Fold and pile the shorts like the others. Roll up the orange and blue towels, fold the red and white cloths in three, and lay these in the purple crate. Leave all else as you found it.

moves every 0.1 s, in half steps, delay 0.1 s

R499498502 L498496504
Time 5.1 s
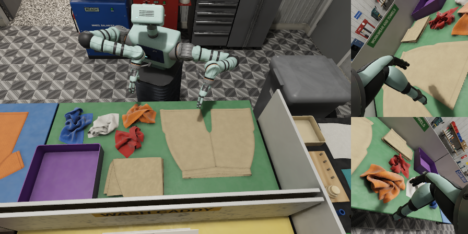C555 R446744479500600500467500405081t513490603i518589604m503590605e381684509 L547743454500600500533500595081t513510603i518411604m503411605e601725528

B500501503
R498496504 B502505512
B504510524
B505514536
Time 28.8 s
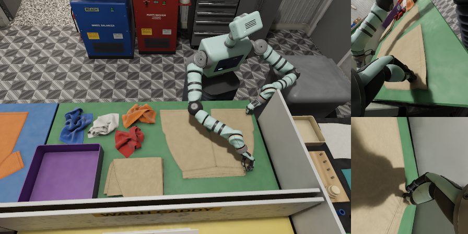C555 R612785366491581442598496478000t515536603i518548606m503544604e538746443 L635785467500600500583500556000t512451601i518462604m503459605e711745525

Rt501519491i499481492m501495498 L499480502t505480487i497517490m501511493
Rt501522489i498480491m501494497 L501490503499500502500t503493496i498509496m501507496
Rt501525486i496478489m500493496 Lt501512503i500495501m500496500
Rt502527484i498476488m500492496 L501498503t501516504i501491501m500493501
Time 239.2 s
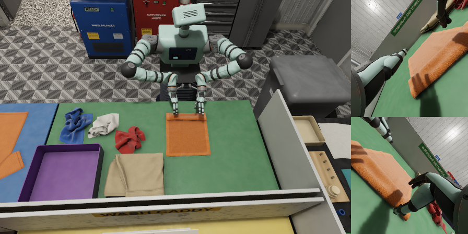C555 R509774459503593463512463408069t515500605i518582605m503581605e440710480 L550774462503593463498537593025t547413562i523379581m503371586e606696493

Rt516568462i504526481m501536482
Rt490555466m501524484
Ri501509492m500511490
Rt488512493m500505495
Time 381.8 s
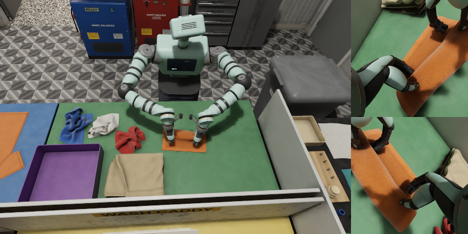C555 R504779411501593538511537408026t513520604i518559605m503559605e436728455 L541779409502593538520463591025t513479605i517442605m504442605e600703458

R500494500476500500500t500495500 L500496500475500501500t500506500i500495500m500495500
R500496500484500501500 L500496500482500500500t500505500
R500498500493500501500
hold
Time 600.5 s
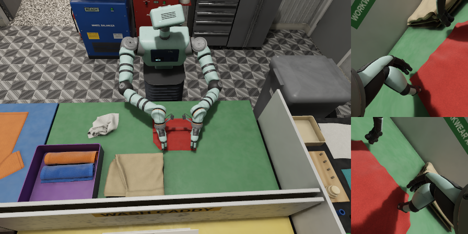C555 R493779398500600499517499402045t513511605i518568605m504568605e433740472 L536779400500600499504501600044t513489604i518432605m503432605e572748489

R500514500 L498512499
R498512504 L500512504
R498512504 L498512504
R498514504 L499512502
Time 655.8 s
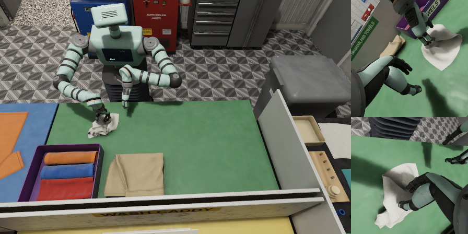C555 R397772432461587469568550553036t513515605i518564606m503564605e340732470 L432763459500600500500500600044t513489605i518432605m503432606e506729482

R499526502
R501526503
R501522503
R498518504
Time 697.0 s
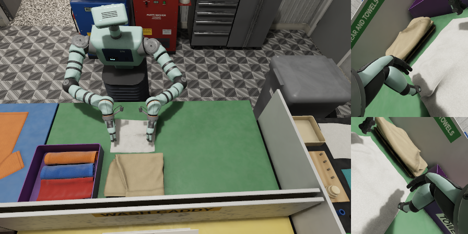C555 R420775406500600496518496402042t512512604i518567605m503567605e352737470 L473775408500600497505503600043t512488604i518433605m503433605e515746493

R505502465501504498500 L495504464
R504506462 L495506464
R505512465 L496508465
R506514469 L497512470
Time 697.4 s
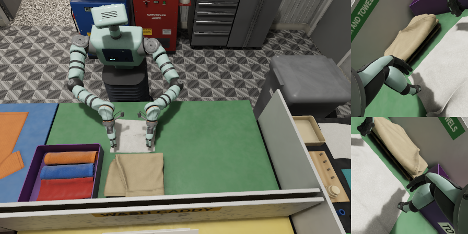C555 R422776398500600498516498401042t513512604i518566605m503566605e360735470 L472777400500600499504501600041t513488604i518434605m503433605e509745488

R503514475 L494514475
R500512480 L496514480
R498512490 L497512492
R497512501 L497512501
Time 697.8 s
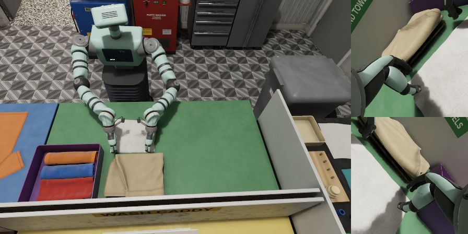C555 R423780391501600498516498401042t513512604i518566605m503566605e369734471 L472781393500600499504501600041t513488604i518434605m503433605e504745485

R497512505 L498512504
R497512505 L499512502
R497514505 L499512502
R497512505 L498512504
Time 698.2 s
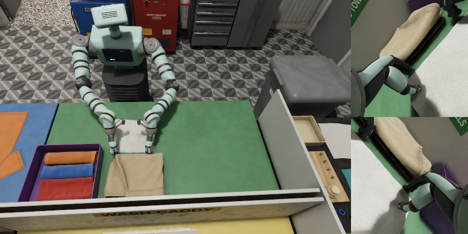C555 R423784391501600498516498401042t513512604i518566605m503566605e371735472 L472784393500600498504502600041t513488604i518434605m503433605e503747485

R497504505 L498506504
Rt500502500i500498500m500498500 Lt500498500i500502500m500502500
R497504501t500503500i500497500 Lt500497500i500503500
Rt500501500i500499500 Lt500499500i500502500
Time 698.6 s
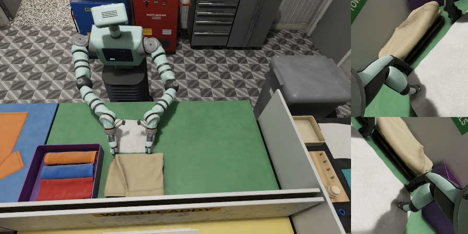C555 R423785391501600498516498401040t513513604i518566605m503566605e372735472 L472785393500600498504502600040t512486604i518434605m503434605e502747485

Rt500504500i500498500 L500506500t501497500i500502500
Rt499502500m500498500 L500506500497500501500t501492500i500504500m500502500
Rm500499500 Lt501488499i500506499m500504499
Rt500507500i500496500m500498500 Li500505499
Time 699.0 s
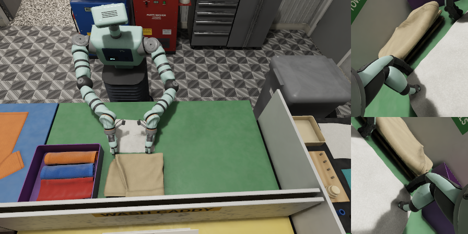C555 R423785391501600498516498401037t513514604i518563605m503564605e372735472 L472785393500600498504502600036t512485604i518437605m503436605e502747485

Rt500511499i500494499m500497499 Lt501491499i500505499m500504499
Rt501512499i500494499m500497499 Lt501497500i500502500m500502500
Rt501510498i500495499m500496499
Ri500496500 L500504500t500502501m500501501
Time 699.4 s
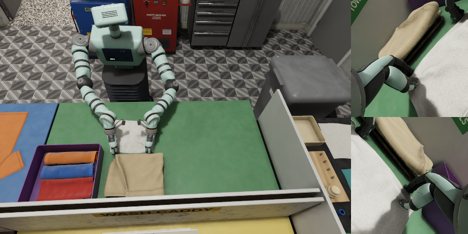C555 R423785391501600498516498401025t513521603i518558604m503561604e372735472 L472785393500600497504503600020t513475603i518443604m503440604e503748485

Rm500497500 Lt500500501m500502500
Rt500502500i500497499m500497500 Lt500498500i500502500
R499500502t499500501i500498500 L500506500t500499500i500501500m500502500
Rt499498501i500499500 Lt500500501
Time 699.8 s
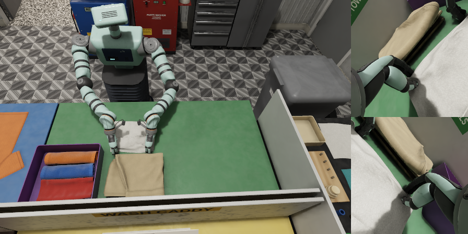C555 R423786391501600497516497401016t514528602i518554604m503557604e372736472 L472785393500600497504503600020t513475603i518444604m503442605e503748485

Rt500501500i500498500m500498500 Lt501497500i500502500m500502500
Rt500500501i500499500 Lt501496500i500503500
R497500501498500499500t500503500i500497500 Lt501494498i500505499m500503499
Rt500504499i500497499m500498500 L499506502498498499500t501494498m500503499
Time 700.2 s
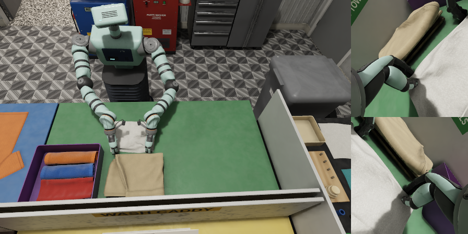C555 R423785391501600497516497401013t513528602i518552604m503555604e373735472 L472785393500600497504503600016t513473603i518446604m503444605e502748485

Rt500505499i500496499m500497500 Lt500495499i500504500m500503500
L500504500i500502500m500502500
R498500504497500501500 Li500502500
Rt500503500i500497500m500498500 L499504502498500499500t500497500i500502500m500502500
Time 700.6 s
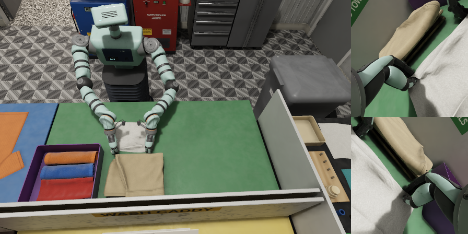C555 R424786390501600497516497401007t513531602i518550604m503553604e372736472 L472785392500600496504504600007t514468602i518450604m503447604e502748485

hold
Rt500504499m500498500 Li500503500m500502500
Ri500496499m500498500 Lt500498500m500502500
Rt500505499 Lt500498500i499503499m500502500
Lt500497500i499504499m500502500
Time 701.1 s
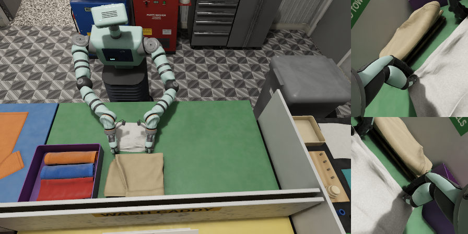C555 R424785390501600496516496401005t513532602i518549604m503550605e372736472 L471785392500600495504505600002t513465602i518452604m503450604e503748485

Ri499495499m500498499 Lt500497499m500502500
R497502501m500497499 Lt500497499
Rt500505498 Lt500496499i500505499m500502500
Rt500506498i500495498 Lm500502499
Ri500495498 Lm500502499
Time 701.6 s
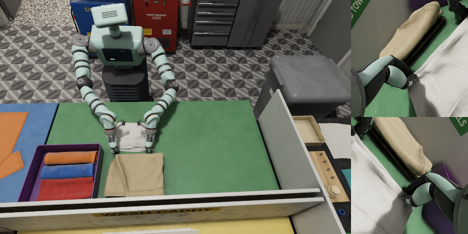C555 R424785390501600496516496401004t513532603i517548605m503550605e372736472 L471785392500600495504505600001t513465602i517452605m503451605e503748485

Li500505498m500503499
hold
hold
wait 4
R496492503 L499496502503500499500
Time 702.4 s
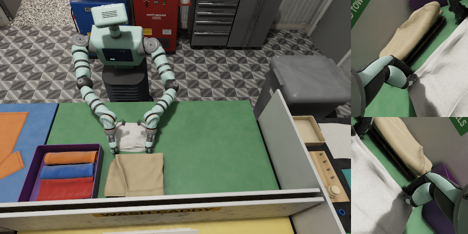C555 R424785390501600496516496401004t513532603i517548605m503550605e372736472 L471785392500600495504505600000t513465602i518452605m503452604e503748485

R497482505503500499500 L498486504
R497474507504500500500 L498474508504500500500t500495498
R497468512 L497466512
R496466518502500501500 L497466516503500499500
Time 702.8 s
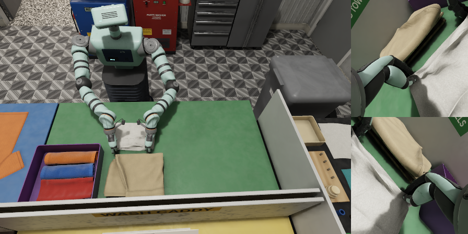C555 R424782390501600498516498401001t513534602i517546604m503548604e371735472 L471782393500600498504502600000t513465603i518452605m503452604e503747485

R495466520504500500500 L496466518503500499500
R494468522m500498500e482488496 L496468522502500501500
R495470529500500500500 L496470527
R495474533497500501500i500496499 L496472531498500499500
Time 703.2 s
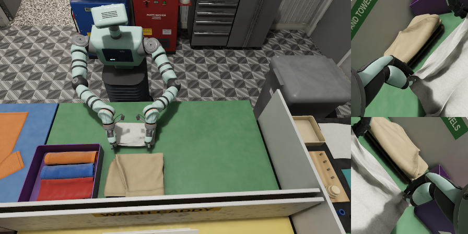C555 R423775394500600499516499401000t513534602i517546604m503548604e366733470 L471776397500600499504501600000t513465603i518452605m503452604e506745485

R495476535 L497476534
R496478536496500500500t501505499 L497480534496500500500
R497484534492500498500 L497482534493500501500
R495488533492500498500 L495486533493500501500
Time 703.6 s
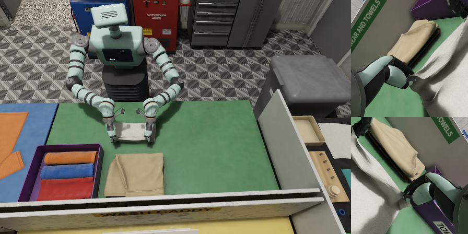C555 R423771401500600496516496401000t513534603i518546604m503547604e358733470 L471771404500600496504504600000t513465603i518452605m503452604e511744489

R496488531494500499500t500506498i500495498m500498499 L497488530492500498500
R496490527494500499500 L498492528494500499500
R496492522496500500500 L495492524496502500500
R499496517498500499500 L498494514
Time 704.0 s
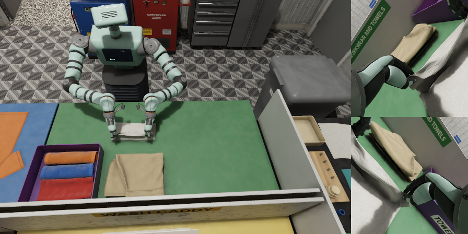C555 R422769407501599490516490402000t514534603i518546604m503547604e352736470 L470769410500600490504510599000t513465602i518452605m503452604e516746493

L499496506
hold
L497498501
hold
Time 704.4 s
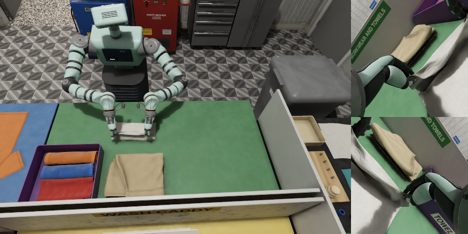C555 R422769408501599489516489402000t514534603i518546604m503547604e351736470 L470769411500599490504510599000t513465602i518452605m503452604e517746494

hold
R497498501
hold
hold
R499496502
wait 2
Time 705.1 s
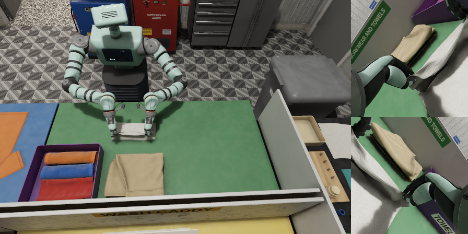C555 R422769408501599490516490402000t514534603i518546604m503547604e352736470 L470769410500599490504510599000t513465602i518452605m503452604e517746494

hold
R497498512496500500500 L498498510496498500500
R497500521491500500500 L498500519492498498500
R497502525489500499500 L496500527489500499500
R495502529487500499500 L497500530487502500500
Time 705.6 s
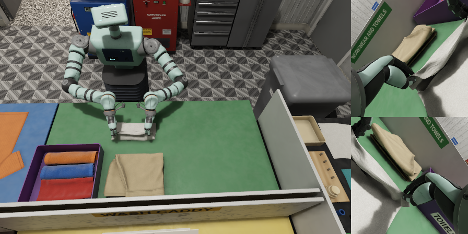C555 R422769409501599486516486402000t514534603i518546604m503547604e350737470 L470770412501599487503513599000t513465602i518452605m503452604e518747496

R496504531487500499500e482512505 L497504530485500499500
R496506531485500499500e484512506 L496508531486500498500
R496510531485500499500 L496510531485500499500
R497512530485500499500 L497512530485500499500
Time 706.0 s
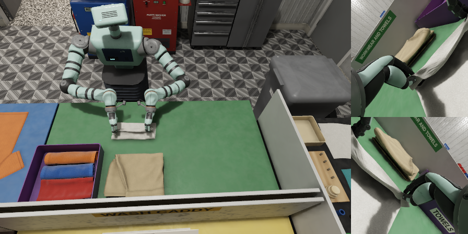C555 R422771415502597476515476404000t514534603i518546604m503547604e346740471 L470771418502597476504524597000t513465602i518452605m503452604e522751502

R498516528483500499500 L497514530483500499500
R496518527483500499500 L496516527483500499500
R497518525485500499500 L497518525485500499500
R498518523485500499500 L496518522485500499500
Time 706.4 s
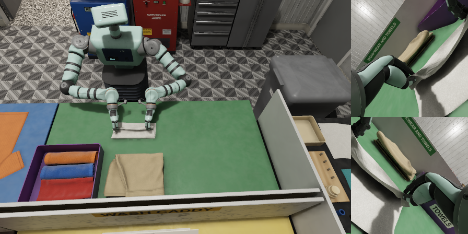C555 R421774421503593464515464408000t514534603i518546604m503547604e343746474 L469775423502593464504536593000t513465602i518452605m503452604e525756510

R497520521485500499500 L498520519486500498500
R496520518487500499500 L498520519487500499500
R498518514489502499500 L497518516489500499500
R499514513491500500500e500510504 L497514512489500499500
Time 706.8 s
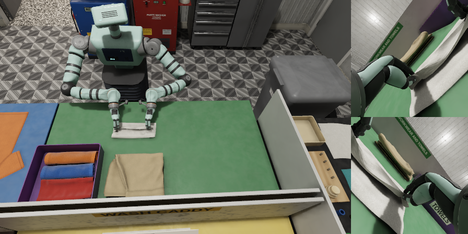C555 R421779425503589454515454412000t514534603i518546604m503547604e341752476 L469779427503589454505546589000t513465602i518452605m503452604e525761516

R498506508494500499500e498500499
Re500498500 L498500504
hold
hold
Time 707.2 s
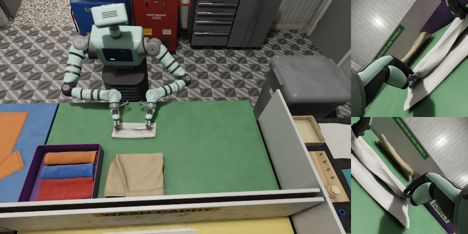C555 R421781426503586450514450415000t514534603i518546604m503547604e341753477 L469782429503587450505550587000t513465602i518452605m503452604e525764519

R498498504502498501500 L500496504503500499500
R497498505506498501500t500502499i499498499m501499500 L498496508504500500500t500498500i500503499m501500500
R497496505506498501500t499496501i499503501m501503501 L498496508506500501500t500505501i500498500m500497500
R499496506506498501500t499493502i500505501m500504501 L498496508506500501500t499508502i500496501m500495501
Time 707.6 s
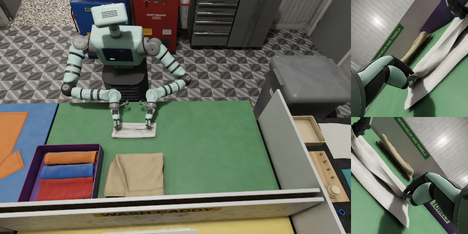C555 R421781426503588452515452414000t514534603i518546604m503547604e341753477 L469782429503587452505548588000t513465603i518452605m504452604e525763519

R498494508t499488502i500510501m500509501 L498494508t499513502i500491501m500492501
R498492510500500500500t500495501i500504500m500503500 L498490510t500506501i500496501m500497501
R498490510t500493500i500506500m500506500 L498490510498500499500t500508500i500493500m500494500
R498490510497500501500t500498500i500501500m500501500 L498490510t500502500i500499500m500499500
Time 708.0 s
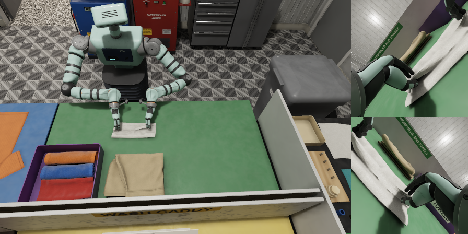C555 R421781428503589454516454413016t512525605i518554605m504554605e341753477 L469781431503589454505546589017t512475605i518445605m504446605e526763519

R498490508t500493500i500506500m500506500 L498490510t500506500i500494500m500494500
R498490508t500498500i500502500m500501500 L498490508t500502500i500499500m500498500
R498484508504500500500t500494500i500506500m500506500 L498484508504500500500t500507500i500493500m500493500
R498478508509500500500t500498500i500501500m500502500 L498478508509500500500t500502500i500499500m500499500
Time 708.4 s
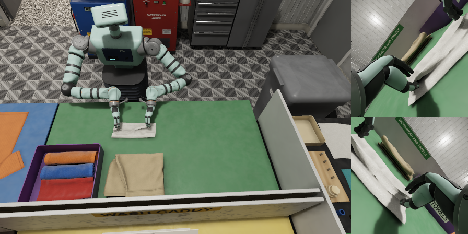C555 R421779429503588453516453413025t512520605i518558605m504558605e341753477 L469779432503588453505546588026t512480604i518441606m504441605e526763520

R498474508511500501500t500493500i500506500m500507500 L497474507511500501500t500506500i500495500m500495500
R498476508511500501500i500505500 L497476507511500501500i500496500m500496500
R497484505 L497484505
R498492504503500499500
